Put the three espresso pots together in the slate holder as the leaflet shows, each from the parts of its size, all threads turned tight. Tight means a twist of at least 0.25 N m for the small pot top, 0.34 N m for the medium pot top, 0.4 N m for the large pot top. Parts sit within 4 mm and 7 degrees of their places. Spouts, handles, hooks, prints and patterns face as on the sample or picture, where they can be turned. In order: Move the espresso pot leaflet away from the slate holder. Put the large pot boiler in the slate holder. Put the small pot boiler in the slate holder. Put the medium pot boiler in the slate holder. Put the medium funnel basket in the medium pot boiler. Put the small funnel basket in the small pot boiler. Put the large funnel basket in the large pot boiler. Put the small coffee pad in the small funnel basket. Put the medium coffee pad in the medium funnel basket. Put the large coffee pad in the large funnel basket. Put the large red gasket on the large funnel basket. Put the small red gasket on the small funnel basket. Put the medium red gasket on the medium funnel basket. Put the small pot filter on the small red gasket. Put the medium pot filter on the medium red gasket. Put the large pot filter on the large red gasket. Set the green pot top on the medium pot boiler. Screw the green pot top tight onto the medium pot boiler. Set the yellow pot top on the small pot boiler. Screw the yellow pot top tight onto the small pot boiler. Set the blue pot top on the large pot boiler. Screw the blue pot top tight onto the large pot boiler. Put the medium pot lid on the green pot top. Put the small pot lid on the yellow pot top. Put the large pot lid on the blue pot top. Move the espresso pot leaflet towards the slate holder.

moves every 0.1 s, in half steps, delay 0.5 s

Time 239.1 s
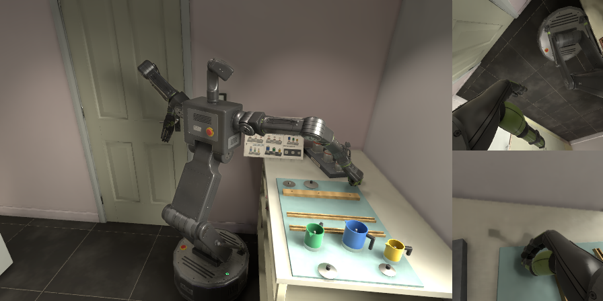C525 R673685551509594533583511445000t516544624i523556624m507552625r490541560l478540555e595595513 L407656644479530407510406468096t515512623i521394624m504394625r487393622l472396602e386557649

Rt499489501i501507501m500510501r500499504l501500502
Rt499484501i501510501m500515501r500499505l500500503
Rt500486500i500509500r500499503
Rt500492500i500505500r500500502l500500502
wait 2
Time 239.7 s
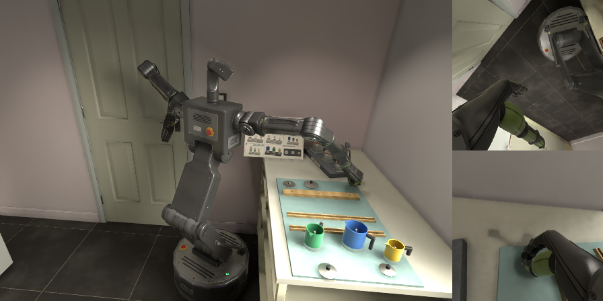C525 R673685551509594533583511445002t515540624i523559625m507555625r490541562l479540556e595595513 L407656644479530407510406468096t515512623i521394624m504394625r487393622l472396602e386557649

hold
hold
R498496500
R498486498
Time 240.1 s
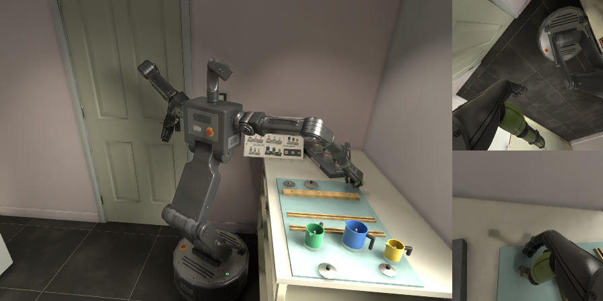C525 R673685551509594533583511445026t515526625i524567625m507567626r490540566l478540559e595595513 L407656644479530407510406468096t515512623i521394624m504394625r487393622l472396602e386557649

R497476494
R497470494
R497468492
R495468491
R497470492498500500500
R498474498488500503500
R500476502477500506500
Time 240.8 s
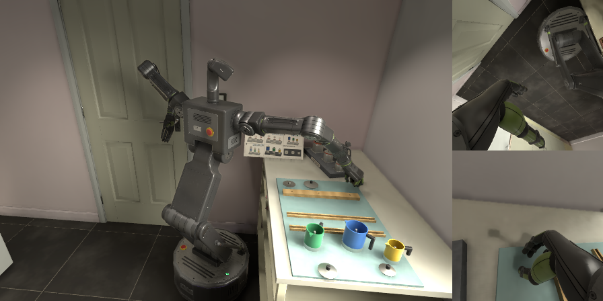C525 R673682550509594533583511445026t515526625i524567625m507567626r490540566l478540559e593592512 L407656644479530407510406468096t515512623i521394624m504394625r487393622l472396602e386557649

R501480506471500509500
R501480506469500509500
R501480506469500507500
R502480504473500507500
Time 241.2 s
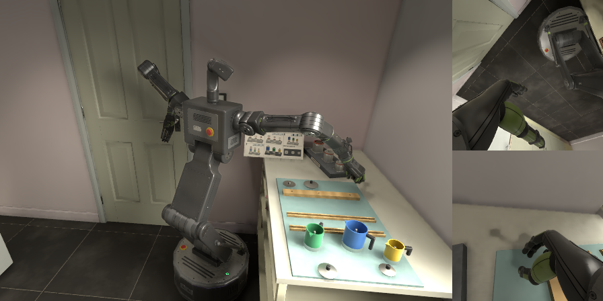C525 R672675548509594531583510445026t515526625i524567625m507567626r490540566l478540559e592589511 L407656644479530407510406468096t515512623i521394624m504394625r487393622l472396602e386557649

R500488504483500504500
R498494502494500501500
R498498502
hold
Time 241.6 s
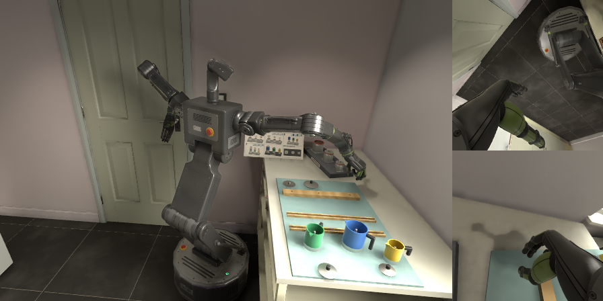C525 R672671548503599510582503443026t515526625i524567625m507567626r490540566l478540559e595593514 L407656644479530407510406468096t515512623i521394624m504394625r487393622l472396602e386557649

R498498502
R493492509500494500500
R484486521500486500500
R474478536500476500500
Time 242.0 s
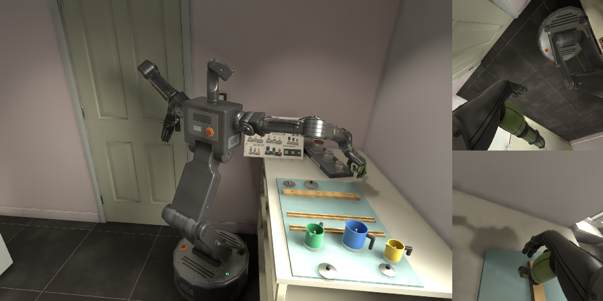C525 R672669548500600500582500443026t515526625i524567625m507567626r490540566l478540559e596595515 L407656644479530407510406468096t515512623i521394624m504394625r487393622l472396602e386557649

R465472545500468500500
R461468550500464500500
R461468552500462500500
R461468552500462500500
R461468552502464500500
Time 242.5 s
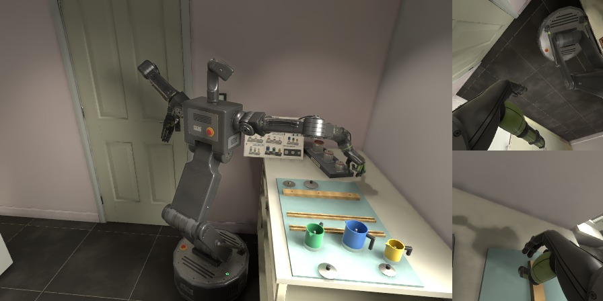C525 R670667551500600500586500449026t515526625i524567625m507567626r490540566l478540559e595593514 L407656644479530407510406468096t515512623i521394624m504394625r487393622l472396602e386557649

R461468552502464500500
R461468552500462500500
R461468552500462500500
R461468552500462500500
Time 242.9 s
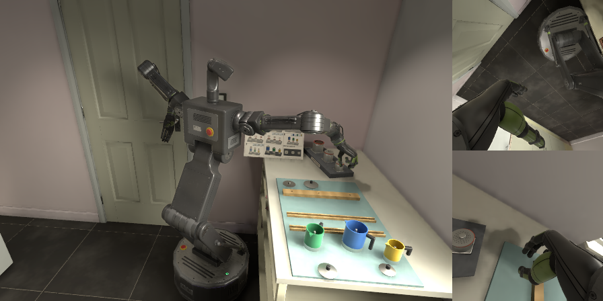C525 R662661562500600500597500474026t515526625i524567625m507567626r490540566l478540559e592587512 L407656644479530407510406468096t515512623i521394624m504394625r487393622l472396602e386557649

R461468552500462500500
R461470552502462500500
R463468551502464500500
R463468551500464500500
